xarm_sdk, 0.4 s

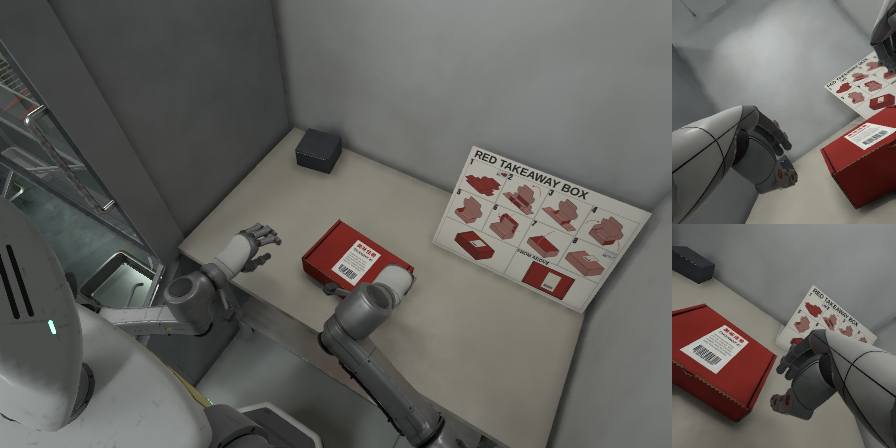R 528 -168 956, 14 0 -99, 99 -9 14, 32, tips 15 26 134, 25 74 135, 6 74 135, -11 74 132. L 481 132 964, 70 -9 -71, -70 9 -71, 30, tips 15 -28 135, 25 -74 135, 7 -74 135, -12 -74 132. Base. Camera 119 -300 1827, 48 32 -82, 53 -85 -2
right.set_servo_cartesian([528.1, -167.7, 955.8, 172.1, -0.8, 85.1])
right.set_gripper_position(259)
right.move_thumb(14.6, 26.4, 134.1)
right.move_index(25.0, 74.4, 135.4)
right.move_middle(6.2, 74.0, 135.1)
right.move_ring(-11.3, 74.4, 131.5)
left.set_servo_cartesian([480.6, 132.4, 963.7, -134.9, -0.1, -97.0])
left.set_gripper_position(245)
left.move_thumb(14.8, -27.7, 134.7)
left.move_index(25.0, -73.9, 135.4)
left.move_middle(7.0, -73.7, 135.4)
left.move_ring(-11.8, -73.7, 131.6)
base.move(0.0, 0.0, 0.0)

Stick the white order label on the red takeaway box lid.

right.set_servo_cartesian([519.7, -203.9, 967.5, 169.8, 0.3, 83.1])
right.set_gripper_position(248)
right.move_thumb(14.6, 27.3, 134.0)
right.move_index(24.5, 73.5, 135.4)
right.move_middle(6.2, 74.1, 135.1)
right.move_ring(-11.4, 74.5, 131.5)
left.set_servo_cartesian([480.3, 132.0, 963.7, -134.9, -0.1, -96.9])
left.set_gripper_position(246)
left.move_thumb(14.6, -27.7, 134.7)
left.move_index(25.0, -73.7, 136.1)
left.move_middle(7.0, -73.8, 135.5)
left.move_ring(-11.8, -73.8, 131.6)
